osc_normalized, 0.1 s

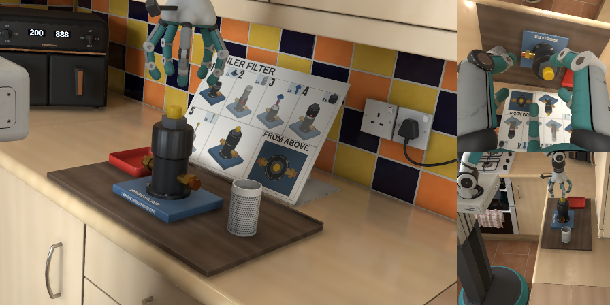R 561 165 288, 0 -1 -100, 63 78 0, 88, tips 0 -52 147, 49 -16 147, 30 42 147, -30 42 147, -50 -16 147. Base. Camera -62 -680 477, 63 71 -30, 76 -64 11

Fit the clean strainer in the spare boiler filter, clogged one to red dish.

[0.015, 0.065, -0.003, 0.005, 0.013, -0.048, -0.11, 0.000, 0.000, 0.000, 0.000, 0.000, 0.000, 0.000, 0.000, 0.000, 0.000, 0.000, 0.000, 0.000, 0.000, 0.000, 0.000, 0.000, 0.000]
